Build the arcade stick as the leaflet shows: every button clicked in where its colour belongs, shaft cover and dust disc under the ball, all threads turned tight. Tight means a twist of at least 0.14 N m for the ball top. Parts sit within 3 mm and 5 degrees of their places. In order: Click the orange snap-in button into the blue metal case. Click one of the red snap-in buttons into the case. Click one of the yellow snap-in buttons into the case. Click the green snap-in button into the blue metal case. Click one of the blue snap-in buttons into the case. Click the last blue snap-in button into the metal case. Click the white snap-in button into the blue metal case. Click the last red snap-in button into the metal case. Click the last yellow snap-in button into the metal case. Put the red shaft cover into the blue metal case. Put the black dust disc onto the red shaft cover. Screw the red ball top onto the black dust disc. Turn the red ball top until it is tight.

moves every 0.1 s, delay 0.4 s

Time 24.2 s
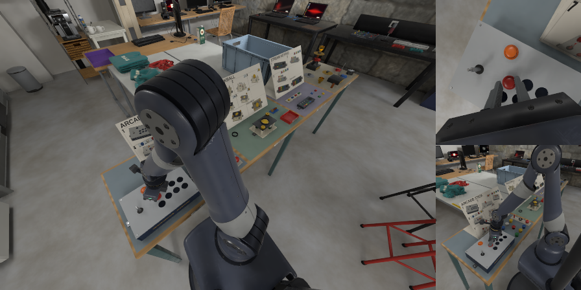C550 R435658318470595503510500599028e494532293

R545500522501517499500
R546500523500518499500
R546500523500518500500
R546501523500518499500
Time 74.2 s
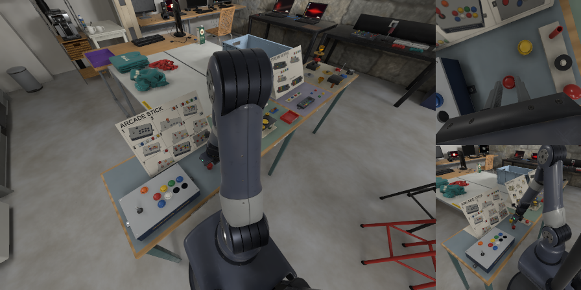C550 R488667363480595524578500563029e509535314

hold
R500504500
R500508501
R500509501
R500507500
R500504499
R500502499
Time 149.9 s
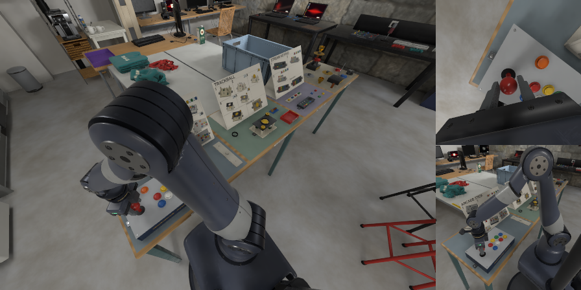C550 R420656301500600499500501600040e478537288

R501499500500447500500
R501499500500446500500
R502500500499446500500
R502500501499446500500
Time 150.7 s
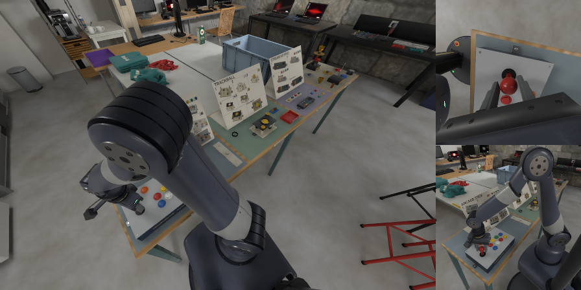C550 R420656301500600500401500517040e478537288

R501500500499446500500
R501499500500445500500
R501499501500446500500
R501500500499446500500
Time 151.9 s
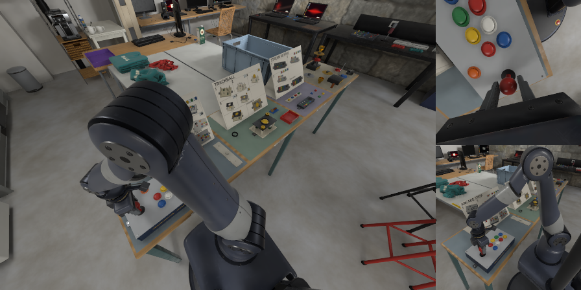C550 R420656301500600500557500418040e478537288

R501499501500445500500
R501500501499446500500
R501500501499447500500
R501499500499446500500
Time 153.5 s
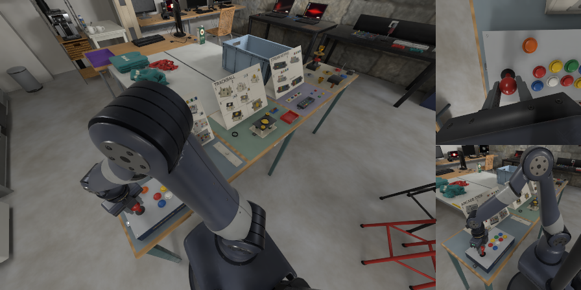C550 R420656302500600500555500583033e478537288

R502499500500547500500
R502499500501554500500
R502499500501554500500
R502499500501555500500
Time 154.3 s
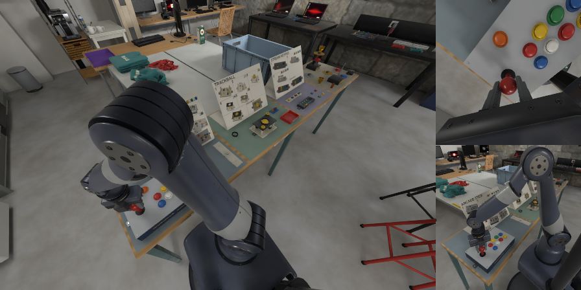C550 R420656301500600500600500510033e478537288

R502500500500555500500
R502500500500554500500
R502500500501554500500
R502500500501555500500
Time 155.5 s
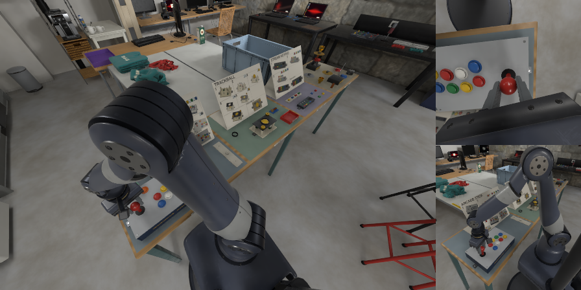C550 R420656301499600500430499428033e478537288

R502500500500554500500
R502500500500554500500
R502500500500555500500
R502500500501555500500
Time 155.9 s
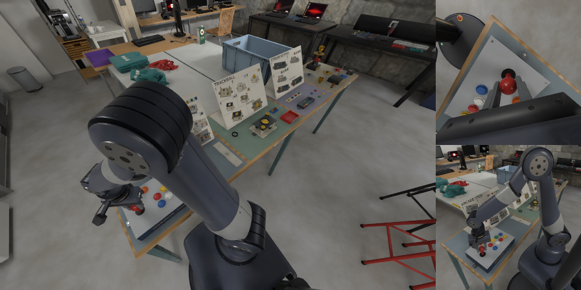C550 R420656301500600500401500512033e478537288

R502500500501554500500
R502500500501555500500
R502500500501545500500
R502500500501525500500
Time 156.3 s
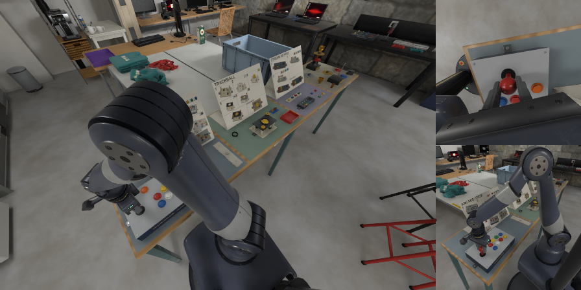C550 R420656301500600500432500574033e478537288

hold
hold
R502500500500500500510
R502500500500500500507
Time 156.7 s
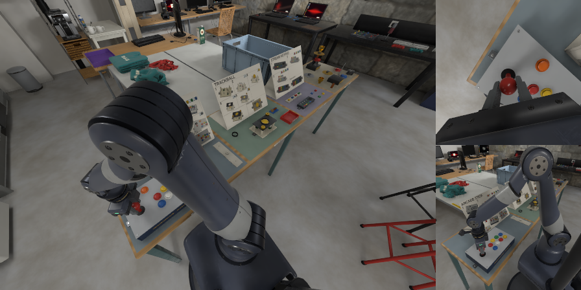C550 R420656301500600500498500600033e478537288

hold
hold
R500499501501498500500
R500499501500482500500
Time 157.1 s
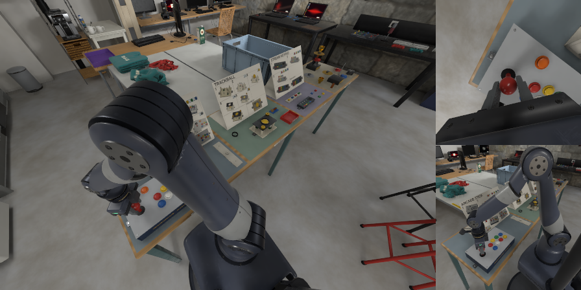C550 R421656301500600499500501600040e478537288

R501499500500460500500
R501499500500449500500
R501499500499446500500
R501500501499446500500
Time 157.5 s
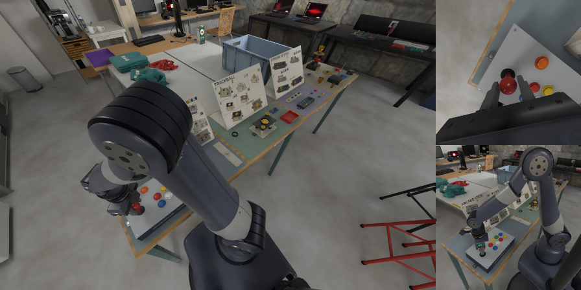C550 R420656301500600500488500599040e477537288

R501500501499446500500
R501499500499446500500
R501499500499445500500
R501499500500446500500
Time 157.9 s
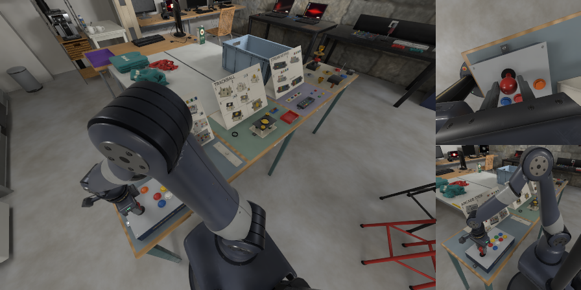C550 R420656302500600500428500570040e478537288

R501500500500445500500
R501500500499446500500
R501499500499447500500
R501499500499447500500
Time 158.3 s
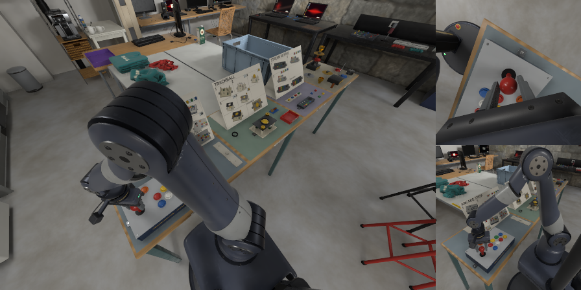C550 R420656302500600500401500485040e478537288

R502499500499445500500
R501500501500446500500
R501500501500445500500
R501500500499446500500
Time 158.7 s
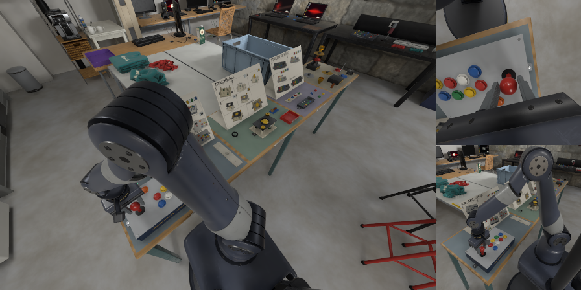C550 R420656301500600500435500424040e478537288

R501499500499445500500
R501499500500446500500
R501499500500446500500
R501499500499446500500
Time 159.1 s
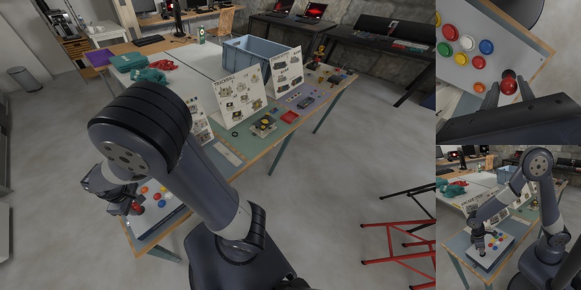C550 R420656302500600500510500401040e478537288

R501499500499445500500
R501500500499445500500
R501500500500446500500
R501499501500446500500
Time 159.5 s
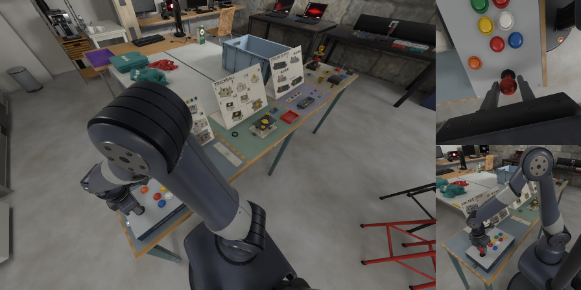C550 R420656301500600500579500438040e478537288

R501499500499447500500
R501499500499446500500
R501500500499447500500
R501500500500464500500
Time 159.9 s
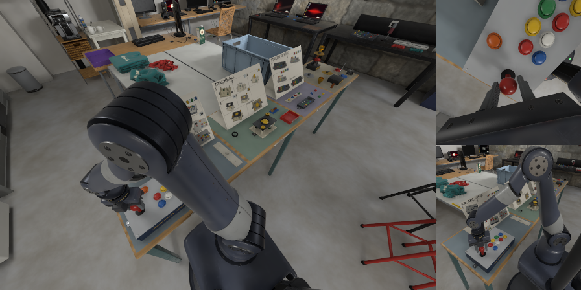C550 R420656301500600500599500516040e477537288

R501499501500486501500
R502499501500497501500
R502499500500500500493
R501500500
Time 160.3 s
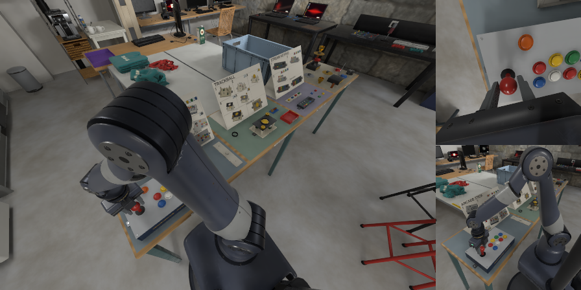C550 R420656301501600500557500582040e477537288

hold
R501500501500500500493
hold
hold
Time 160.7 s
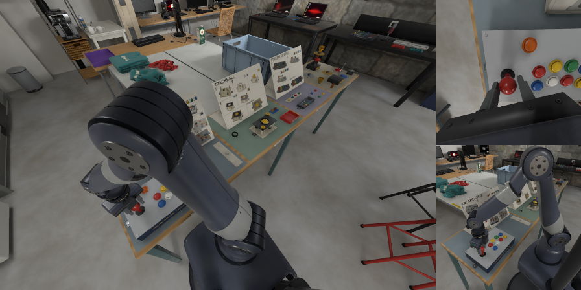C550 R420656301500600500555500583035e478537288

R501500501500502500500
R501500501500518500500
R501500501500539500500
R501500501501551500500
R501500501501553500500
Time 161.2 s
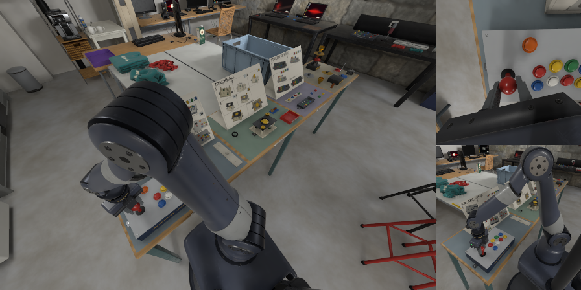C550 R420656301500600500555500583033e478537288

R501500501501554500500
R501500501501554500500
R502500501501554500500
R502500501501554500500
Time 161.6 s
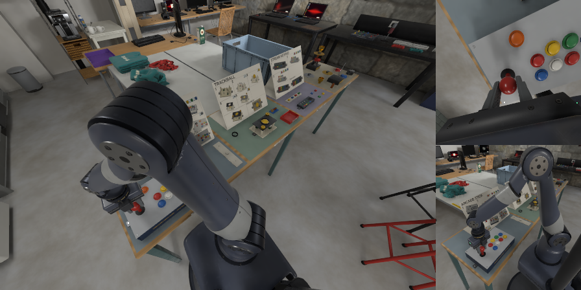C550 R420656301500600500592500540033e478537288

R502500501501555500500
R502500501501554500500
R502500501501553500500
R502500501501554500500
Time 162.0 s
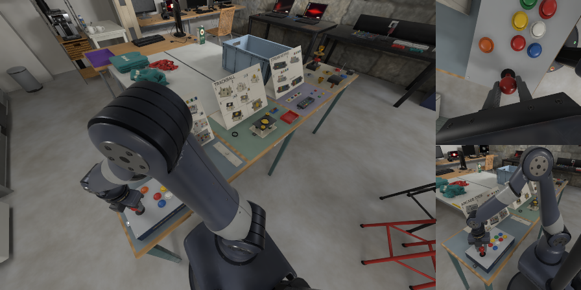C550 R420656301500600500596500472033e478537288

R503500501501555500500
R503500501501554500500
R503500500501553499500
R503500500501554499500
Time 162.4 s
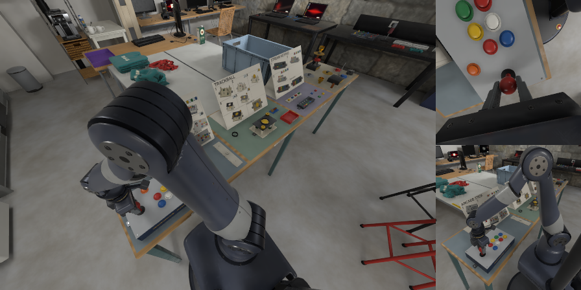C550 R420656301500600499547500412033e478537288

R503500500502553499500
R503500500502554499500
R503500500501554499500
R502500500501554499500
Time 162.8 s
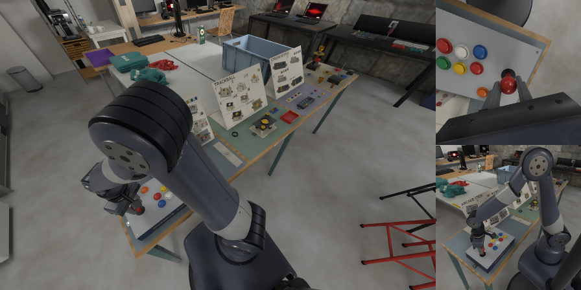C550 R420656302500600499460499409033e478537288

R502500500501555499500
R502500499501555499500
R502500499500554499500
R502500499500552500500
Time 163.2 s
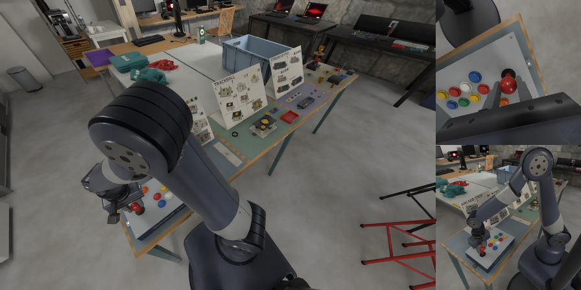C550 R420656302499600500407499464033e478537288

R502500499500544500500
R501500500500534500500
R501500500500529500500
R501500500500527500500
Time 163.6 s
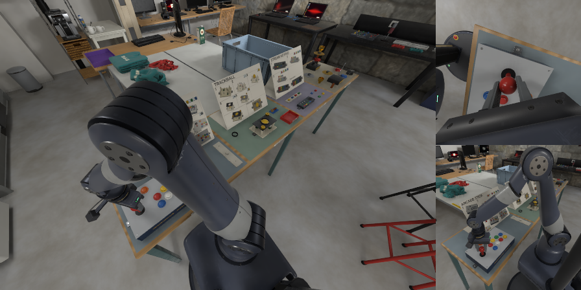C550 R420656302500600500406500534033e478537288

R501500500500527500500
R501500500500526500500
R501500500500519500500
hold
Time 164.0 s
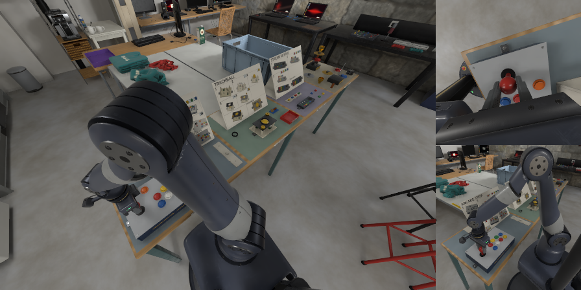C550 R420656302500600500438500579033e478537288

hold
R501500500500501500510
R501500500500501500507
hold
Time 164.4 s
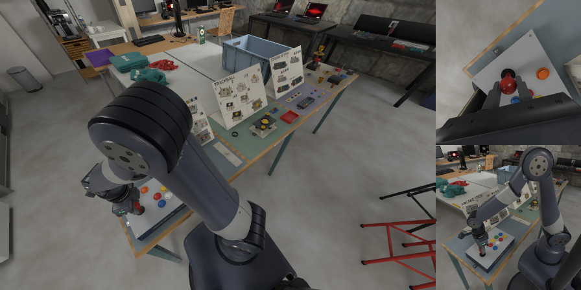C550 R420656302500600500468500595033e478537288

hold
R501499500500499500500
R501499500500486500500
R501499500500471500500
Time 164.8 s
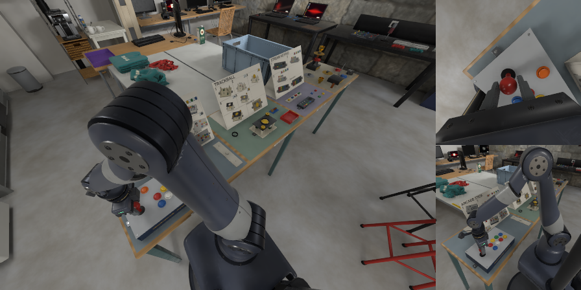C550 R420656301500600500470500595043e477537288

R501500500500463500500
R501500501500462500500
R501500501500474500500
hold
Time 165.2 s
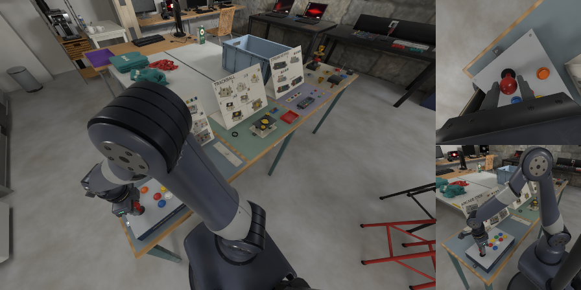C550 R420656301500600500462500593040e477537288

R501499500499498500500
R501499500499500500493
hold
R501499500500500500493
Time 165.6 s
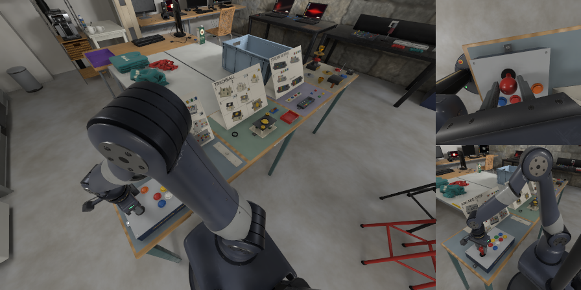C550 R420656302500600500423500563040e477537288

hold
R501499500500501500500
R501499500500509500493
R501499500500520500504
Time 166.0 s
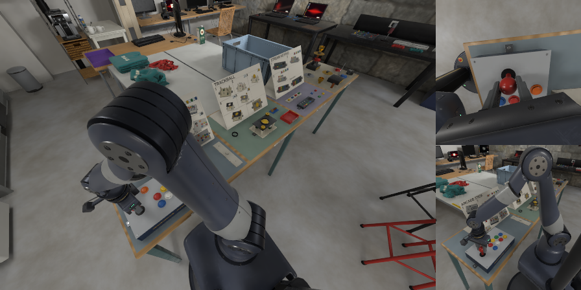C550 R420656302500600500422501562034e477537288

R501499500501527501500
R501500500501529501500
R502500500500528500504
R502500500500527500500
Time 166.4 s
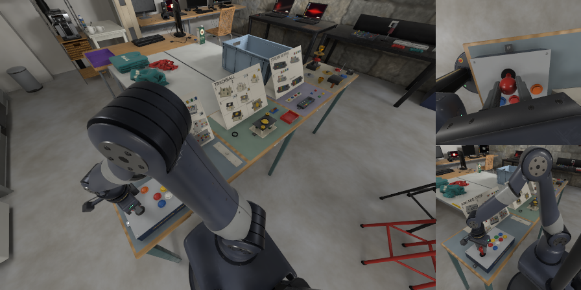C550 R420656302501600500427501568033e477537288

R502499500500519500500
R501499500500508500500
hold
R501499500500501500504
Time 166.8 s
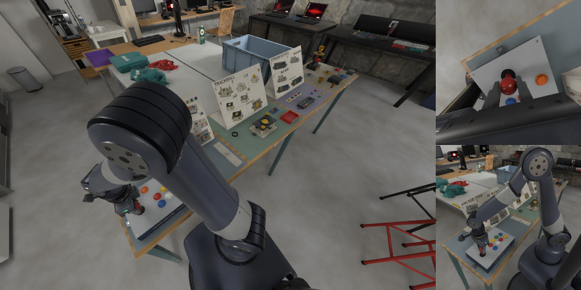C550 R420656302500600500459500591034e477537288

hold
R501499500500500500510
R501499500500500500507
R501500500500499500500
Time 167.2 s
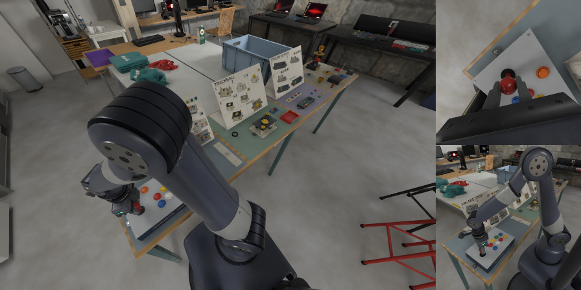C550 R420656301500600500470500595033e477537288

R501500500500487500500
R501499500500470500500
R501499501499461500500
R501500501499461500500
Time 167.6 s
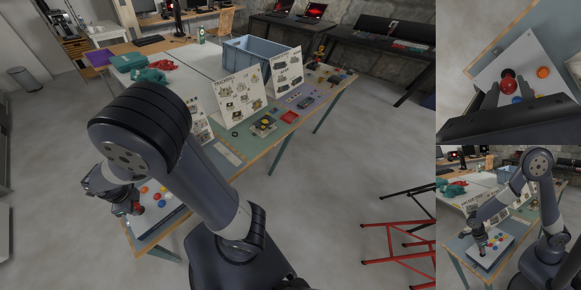C550 R420656301500600500470500595040e477537288

R501500500500473500500
R501499500500489500500
hold
R501499500500501500493
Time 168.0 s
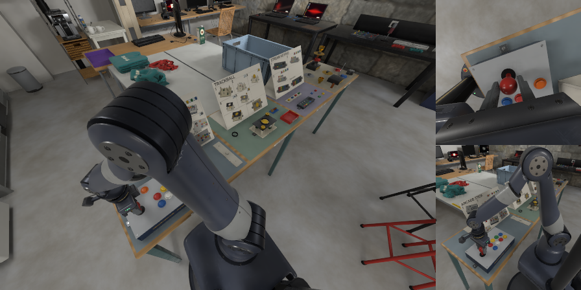C550 R420656302500600500427500568040e477537288

hold
hold
R502500500500500500493
hold
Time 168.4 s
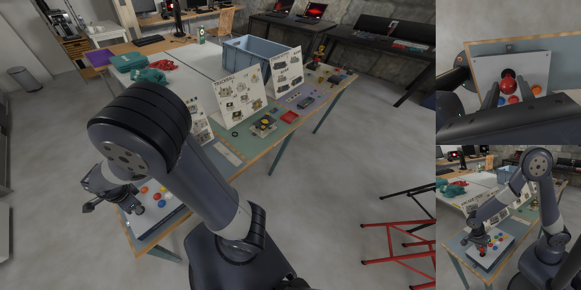C550 R420656302500600500421500561040e477537288

R502500500500500500493
R502500500500501500504
R502500500500509500500
R502500500500520500500
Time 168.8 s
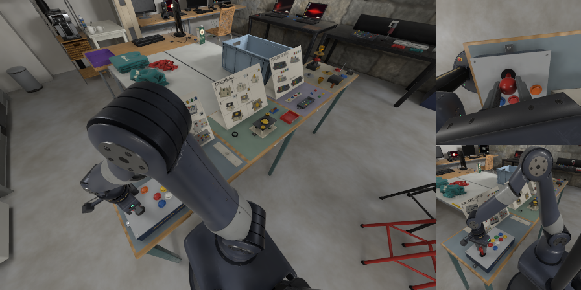C550 R420656301500600500421500561032e477537288

R502500500500526501500
R502500500500528500500
R502500500500529500504
R501499500500528500500
R501499500500519500500
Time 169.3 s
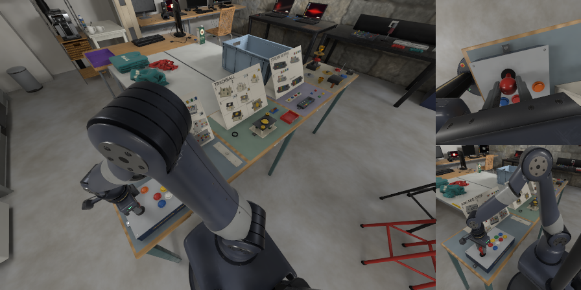C550 R420656301500600500437500577034e478537288

hold
hold
R501499500500500500510
R501499500500500500507
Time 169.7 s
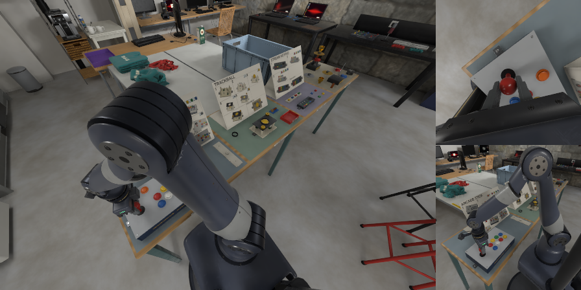C550 R420656301500600500468500595033e477537288

R501500500500499500500
R501500500500487500500
R501499500500471500500
R501499501500462501500
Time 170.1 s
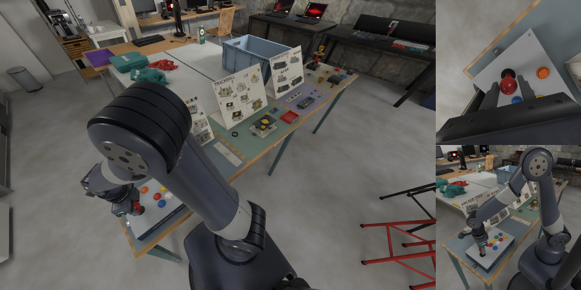C550 R420656301500600500469500595043e477537288

R501499501499462500500
R501500500499473500500
R501500500
hold
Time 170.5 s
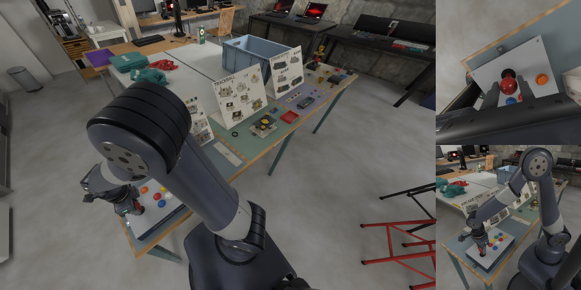C550 R420656301500600500444500583040e477537288

R501499500500500500493
hold
hold
R502500500500500500493
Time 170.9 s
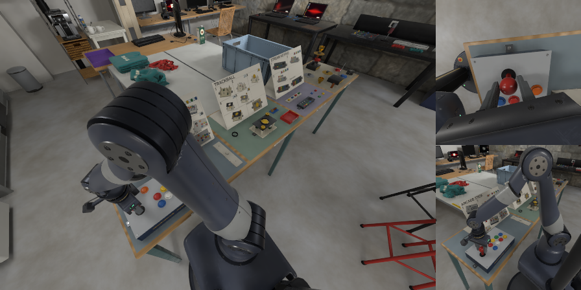C550 R420656301500600500421500562040e477537288

hold
R502500500500500500493
R502500500500501500504
R502500500500509500500
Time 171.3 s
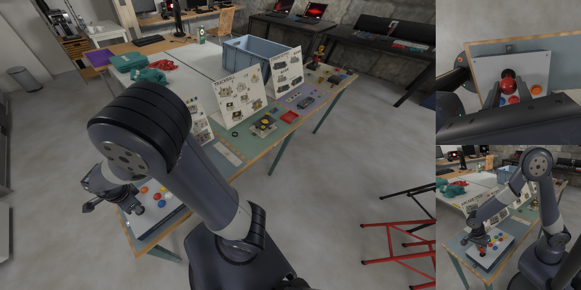C550 R420656301500600500421500561033e477537288

R502500500500520500500
R502500500500527500500
R502499500501528500500
R502499500501528500504
R501499500500528500500
